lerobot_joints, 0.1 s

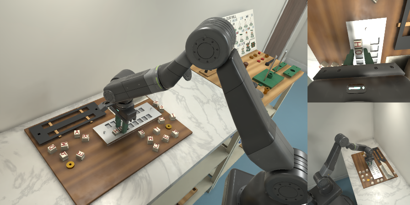R joints 5 54 74 0 52 111, 624 -117 870, 0 0 -100, 89 -45 0, 30. Torso joints 478. Base. Camera 353 530 1588, 18 -76 -63, -93 -34 14
{"j1.pos": 5.3, "j2.pos": 53.5, "j3.pos": 74.0, "j4.pos": 0.2, "j5.pos": 52.4, "j6.pos": 111.4, "grip.pos": 27, "t1.pos": 477.6, "forward.pos": 0.0, "left.pos": 0.0, "turn_left.pos": 0.0}

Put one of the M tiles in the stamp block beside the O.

{"j1.pos": 4.3, "j2.pos": 52.4, "j3.pos": 72.3, "j4.pos": 0.2, "j5.pos": 55.3, "j6.pos": 108.9, "grip.pos": 27, "t1.pos": 477.6, "forward.pos": -0.1, "left.pos": 0.2, "turn_left.pos": 0.0}
